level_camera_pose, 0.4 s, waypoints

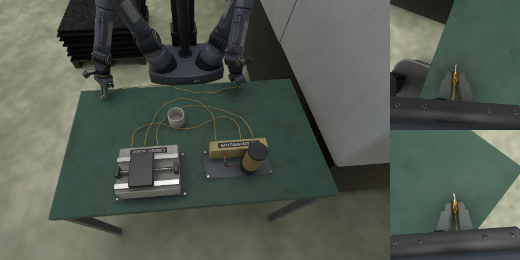R -500 902 773, -23 94 -25, -72 0 69, 12. L 259 902 845, 32 94 12, 34 0 -94, 12. Base. Camera 1785, 0 86 52, 100 0 0
R375725443477594475428500569012 L565726461532594512534500406012 B500500500

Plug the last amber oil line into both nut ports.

R397718427482594471415500553000 L560718442535594497492500400000
